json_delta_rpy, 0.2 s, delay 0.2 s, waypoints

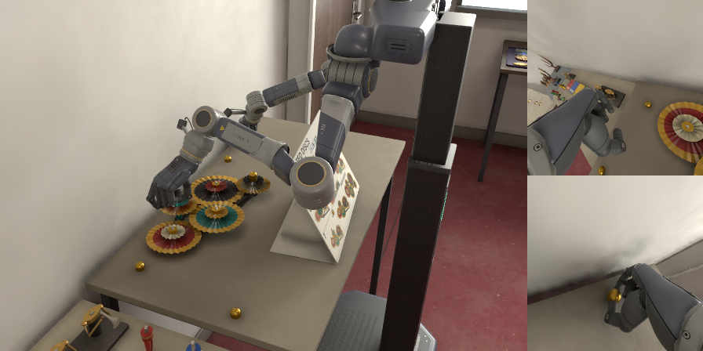R 602 -286 800, 1 0 -100, 63 -77 0, 11, tips 18 28 106, 19 64 108, 7 44 69, -10 40 61, -21 40 56. L 443 480 1003, -1 0 -100, -54 -84 0, 19, tips 16 -23 107, 17 -71 108, 6 -43 74, -10 -40 66, -21 -39 59. Base. Camera -201 1402 1735, 34 -79 -50, -92 -40 0

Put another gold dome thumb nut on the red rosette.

{"right": {"position": {"x": -0.3, "y": 0.3, "z": 4.9}, "rotation": {"roll": 0.0, "pitch": 0.2, "yaw": 0.3}, "grip": 0.00, "thumb": {"thumb_x": 0.2, "thumb_y": 6.5, "thumb_z": -3.1}, "index": {"index_x": 1.2, "index_y": -8.7, "index_z": -3.7}, "middle": {"middle_x": 0.0, "middle_y": 0.0, "middle_z": -3.0}, "ring": {"ring_x": 0.0, "ring_y": 0.5, "ring_z": -3.4}, "little": {"little_x": -0.1, "little_y": 1.0, "little_z": -3.0}}, "left": {"position": {"x": 0.2, "y": 0.3, "z": -0.3}, "grip": 0.21, "thumb": {"thumb_x": 0.1, "thumb_y": 0.0, "thumb_z": 0.0}, "index": {"index_x": 0.0, "index_y": -0.7, "index_z": 0.0}, "middle": {"middle_x": 0.0, "middle_y": -0.5, "middle_z": -0.6}, "ring": {"ring_x": 0.0, "ring_y": 0.0, "ring_z": -0.1}, "little": {"little_x": 0.7, "little_y": -0.2, "little_z": -0.9}}, "base": {"forward": 0.0, "left": 0.2, "turn_left": 0.0}}
